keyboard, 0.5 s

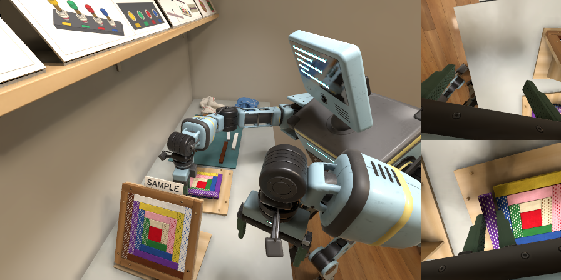R -111 595 575, -2 100 1, 18 0 98, 19. L 110 440 256, 0 100 1, -86 0 51, 110. Base. Camera 666, -2 55 84, 100 3 0

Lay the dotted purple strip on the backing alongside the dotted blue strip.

R> f28 j1 x6
